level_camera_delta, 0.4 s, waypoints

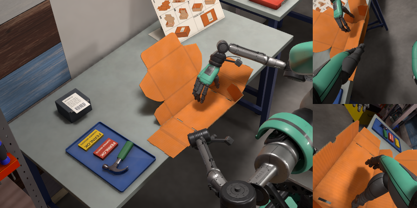R 156 1294 1353, 2 100 1, -70 2 -71, 96, tips 15 -13 123, 21 106 124, 4 107 125, -13 107 121, -28 105 102. L 99 1262 982, -1 100 -7, -11 -8 -99, 27, tips 55 -104 75, 26 -139 102, 5 -152 104, -18 -145 98, -40 -120 88. Base. Camera 2140, -5 70 71, 100 6 0

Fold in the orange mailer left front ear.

R499563497500501500500t500501500i500500500m500500500r500500500l500500500 L512556500513491499499t501500500i501497497m500499498r500500500l500498497 B500500500
